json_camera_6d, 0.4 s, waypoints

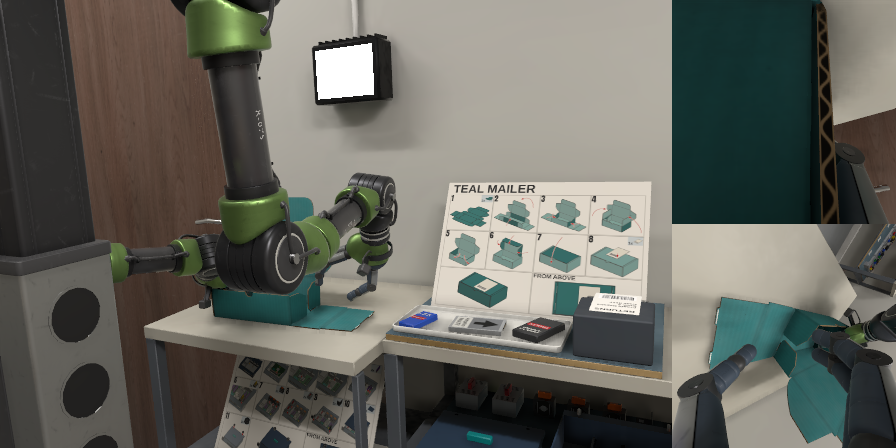R 3 130 1208, -55 68 49, -83 -51 -23, 61, tips 0 -40 146, 12 38 147, -12 38 147. L -243 175 1430, 40 49 77, -88 -2 47, 5, tips 0 13 144, 12 -10 145, -12 -9 145. Base. Camera 418, -6 -99 -16
{"right": {"position": [0.003, 0.130, 1.208], "rotation": [-0.089, 0.531, -0.843, -0.831, -0.506, -0.232], "gripper": 0.061, "thumb": [0.000, -0.040, 0.146], "index": [0.012, 0.038, 0.147], "middle": [-0.012, 0.038, 0.147]}, "left": {"position": [-0.243, 0.175, 1.430], "rotation": [-0.244, 0.872, -0.425, -0.883, -0.018, 0.469], "gripper": 0.005, "thumb": [0.000, 0.013, 0.144], "index": [0.012, -0.010, 0.145], "middle": [-0.012, -0.009, 0.145]}, "base": [0.000, 0.000, 0.000]}

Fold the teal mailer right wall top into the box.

{"right": {"position": [0.049, 0.130, 1.226], "rotation": [-0.354, 0.365, -0.861, -0.778, -0.626, 0.055], "gripper": 0.027, "thumb": [0.000, -0.023, 0.146], "index": [0.012, 0.022, 0.147], "middle": [-0.012, 0.022, 0.147]}, "left": {"position": [-0.243, 0.180, 1.431], "rotation": [-0.231, 0.886, -0.403, -0.886, -0.021, 0.462], "gripper": 0.000, "thumb": [0.000, 0.005, 0.141], "index": [0.012, -0.005, 0.143], "middle": [-0.012, -0.005, 0.143]}, "base": [0.000, 0.000, 0.000]}
